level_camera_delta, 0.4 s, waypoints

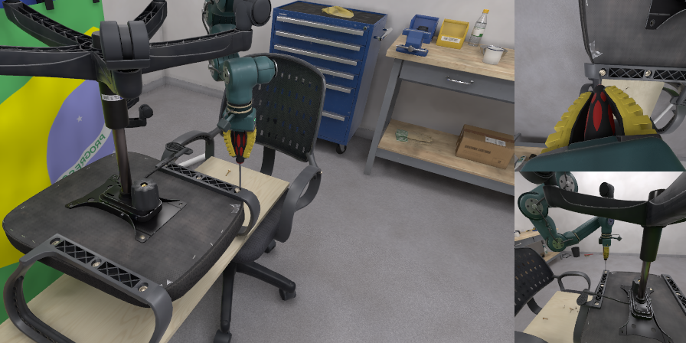R -9 533 896, 6 100 5, -98 5 17, 14. Base. Camera 1425, 4 55 84, 100 -7 0

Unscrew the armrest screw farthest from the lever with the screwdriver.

R498494500501524502490 B500500500
